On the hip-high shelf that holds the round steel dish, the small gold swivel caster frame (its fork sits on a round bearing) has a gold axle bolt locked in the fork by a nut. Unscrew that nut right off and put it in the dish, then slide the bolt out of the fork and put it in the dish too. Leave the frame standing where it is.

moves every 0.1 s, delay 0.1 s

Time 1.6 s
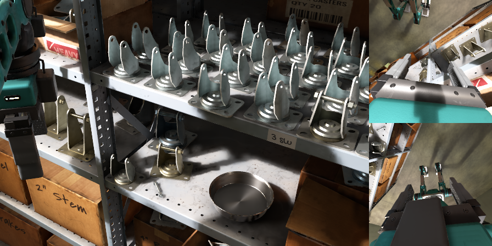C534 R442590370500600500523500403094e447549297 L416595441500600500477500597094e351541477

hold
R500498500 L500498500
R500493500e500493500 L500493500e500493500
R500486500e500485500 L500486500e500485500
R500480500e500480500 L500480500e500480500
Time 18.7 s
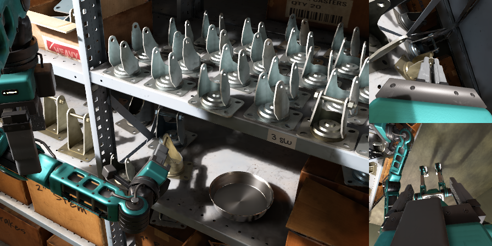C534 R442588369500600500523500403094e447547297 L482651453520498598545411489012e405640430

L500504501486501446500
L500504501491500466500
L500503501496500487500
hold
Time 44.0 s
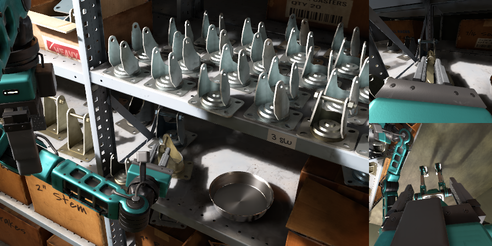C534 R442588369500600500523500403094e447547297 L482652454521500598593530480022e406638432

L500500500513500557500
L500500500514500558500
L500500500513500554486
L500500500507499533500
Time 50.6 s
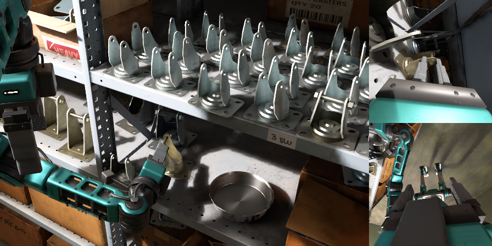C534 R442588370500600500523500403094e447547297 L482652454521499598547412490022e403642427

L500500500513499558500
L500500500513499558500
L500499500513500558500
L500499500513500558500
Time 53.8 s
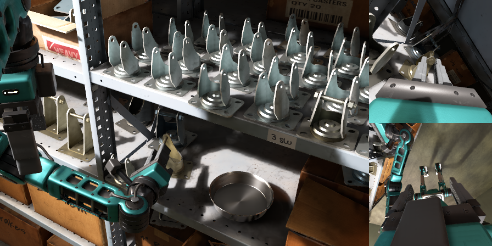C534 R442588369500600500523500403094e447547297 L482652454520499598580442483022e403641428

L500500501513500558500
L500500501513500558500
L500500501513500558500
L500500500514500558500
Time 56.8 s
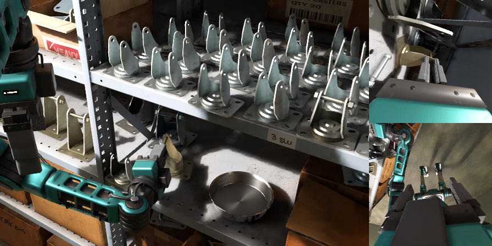C534 R442588369500600500523500403094e447547297 L482651454520499598483401502012e402643425

hold
L500502500505500524510
L500503500510500548500
L499503500512500557500
L499502500513500558500
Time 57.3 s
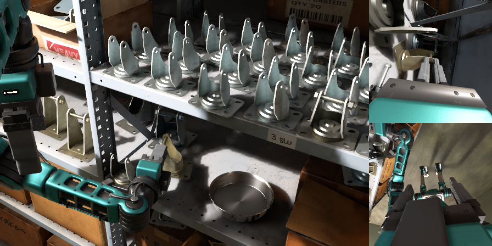C534 R442588369500600500523500403094e447547297 L482651454520499598518402496013e402642425

L501499500514500558500
L501499501514500558500
L500500501513499558500
L500500501513499558500
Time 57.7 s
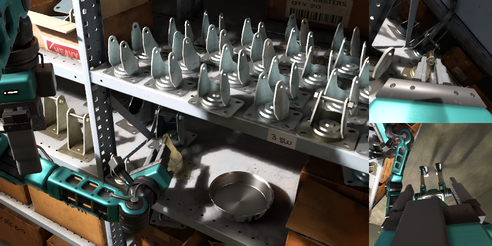C534 R442588369500600500523500403094e447547297 L482652454521499598586453481022e403641428

L500500501513500558500
L500500501513500558500e505493510
L500500501513500558500
L500500501513500558500
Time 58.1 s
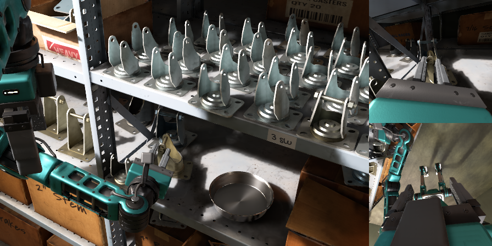C534 R442588369500600500523500403094e447547297 L482652454521500598590540481022e405639431

L500501500513500558500
L500500500512500554486
L500500500508500533500
L500500500502500506500
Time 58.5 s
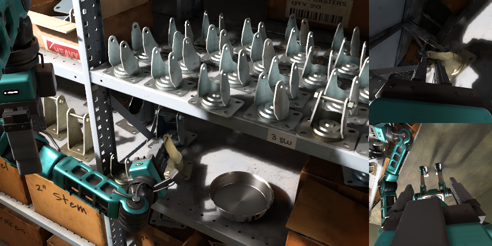C534 R442588369500600500523500403094e447547297 L482652454521500598528596494022e407636434

L500502500494500477500
L500502500489500454500
L500502500486500444500
L500502500486500442500
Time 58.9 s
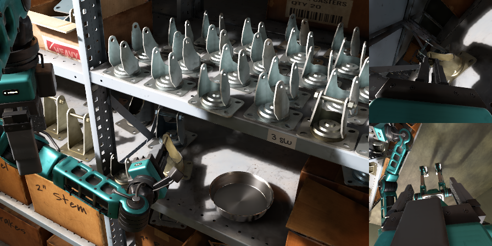C534 R442588369500600500523500403094e447547297 L482651454521499598551585490013e406637433

L500502500486500441500
L500502500486500441500
L500501499486501442500
L500501499487500442500
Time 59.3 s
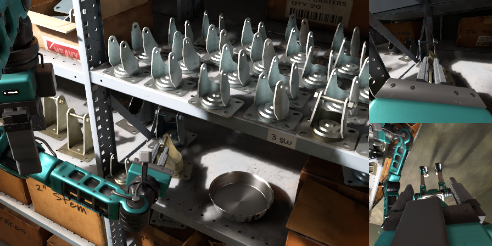C534 R442588369500600500523500403094e447547297 L482652454520500598597513480013e405640430

L499501499486500441500
L499501500486500442500
L500502500486500443500
L500502500487500443500
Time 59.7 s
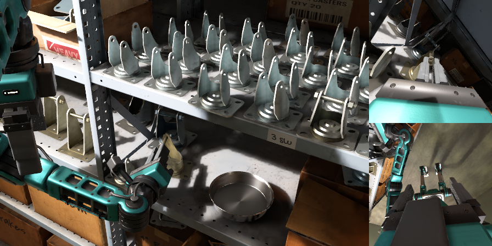C534 R442588369500600500523500403094e447547297 L482651454521499598570430485013e403642427

L499502500487500443500
L499502500488500451510
L499502499497500491509
L500503499507500534500
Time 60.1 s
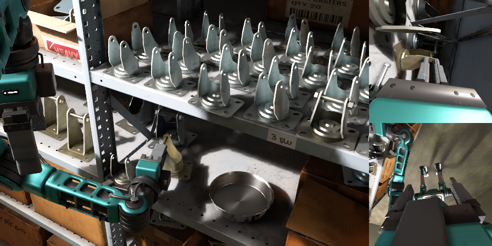C534 R442588369500600500523500403094e447547297 L482651454520499598495400500013e402643425

L501500500512500554500e504496508
L500499501513499558500
L500500501513499558500
L500500501513500558500
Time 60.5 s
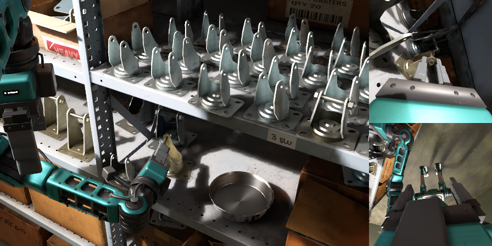C534 R442588369500600500523500403094e447547297 L482652454521499598558420487022e403642427

L500500501513500558500
L500500500513500558500
L500500500513500558500
L500500501513500558500
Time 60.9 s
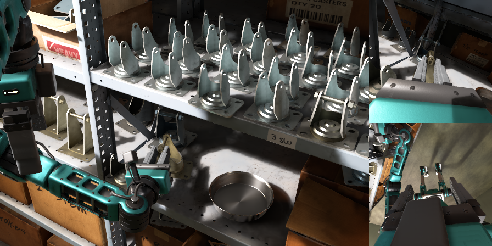C534 R442588369500600500523500403094e447547297 L482652454521500598598497479022e404640430

L500500501514500557500
L500499500514500558500
L500500500513499558500
L500500500512499554485
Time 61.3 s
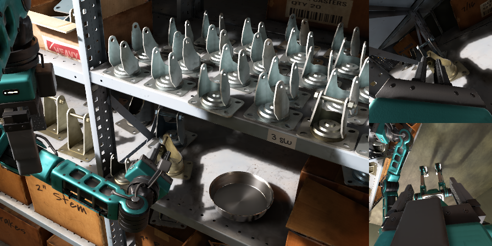C534 R442588369500600500523500403094e447547297 L482652454521499598564576487022e406638432

L500500500507500533500
L500500500501501506500
L500501500494500476500
L500502500489500453500
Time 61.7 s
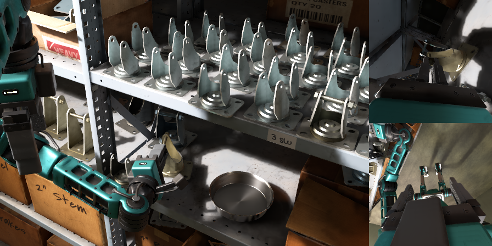C534 R442588369500600500523500403094e447547297 L482651454521500598520598496012e407637434

L500502500487500444500
L500501500486501442500
L500501499486501441500e497504495
L500501499487500442504
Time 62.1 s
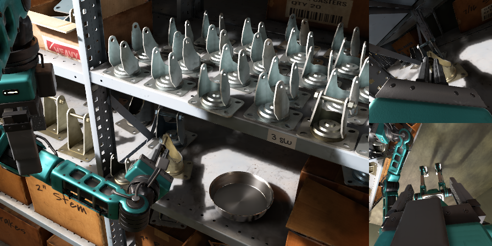C534 R442588369500600500523500403094e447547297 L482652454521500598582554483012e405639431

L500501499487500443500
L500501500486500443500
L500501500486500442500
L500500500486500442500
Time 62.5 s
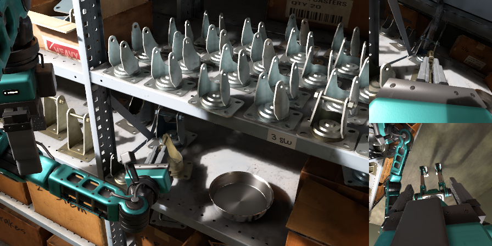C534 R442588369500600500523500403094e447547297 L482652454521499598593469480012e404641429

L500500499487500443500
L499501499487500442500
L499501500487500442500
L499502500487500447500
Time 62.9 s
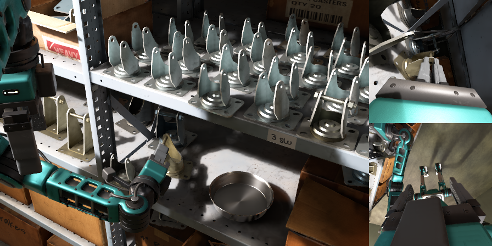C534 R442588369500600500523500403094e447547297 L482651454521499598534406492012e402642426

L499502500491500467500
L499503500496500489500
hold
hold
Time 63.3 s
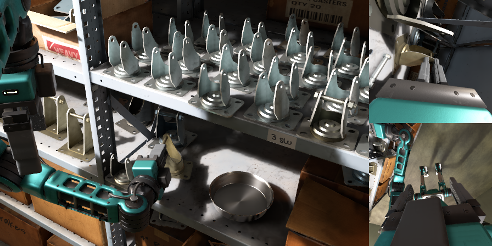C534 R442588369500600500523500403094e447547297 L482651454521499598482402503012e401643424

L500500500500500500500
hold
hold
hold
L500500500500500500500
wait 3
L500502500505499524510
L499503500510499548500
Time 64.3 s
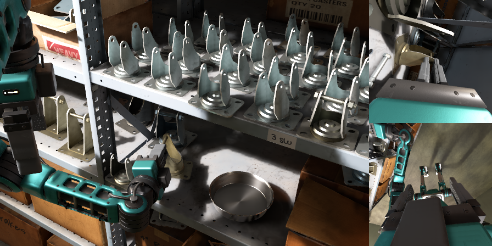C534 R442588369500600500523500403094e447547297 L482651454521499598482402503012e401643424

L499503500512500556500
L500500500513500557500
L500500500513499558500
L500500500513499558500
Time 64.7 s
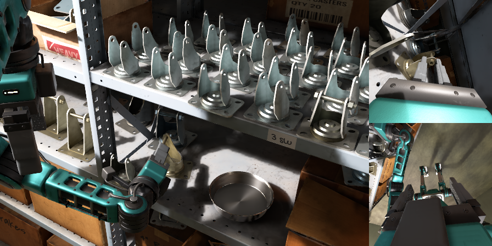C534 R442588370500600500523500403094e447547297 L482652454521500598556418488022e402642426

L500500501513500558500
L500500501513500558500
L500500501513500558500
L501500500513500558500
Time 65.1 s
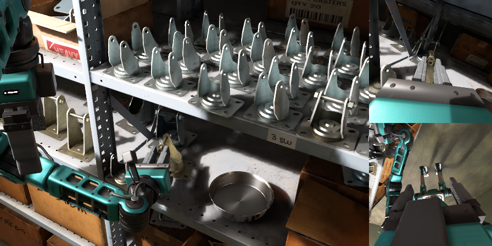C534 R442588370500600500523500403094e447547297 L482652454520500598598494480022e403641428

L500499500513500557500
L500500500514500558500
L500500500513500558500e506492509
L500500500512500555486
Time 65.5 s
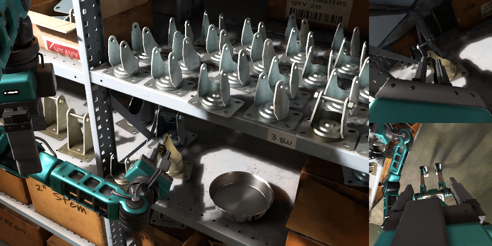C534 R442588369500600500523500403094e447547297 L482652454521499598566574487022e405639431

L500500501508500535500
L500500500502500509500
L500500500495500479500
L500502499489500456500
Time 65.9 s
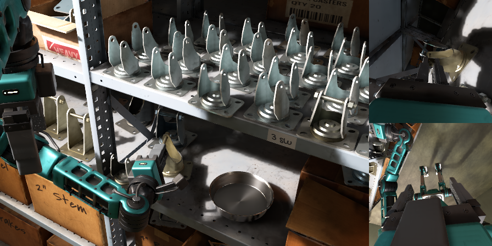C534 R442588369500600500523500403094e447547297 L482651454521499598520598497013e407636434

L500502499487500445500
L500502499487500441496
L500502500486501441500
L499502500486501442500
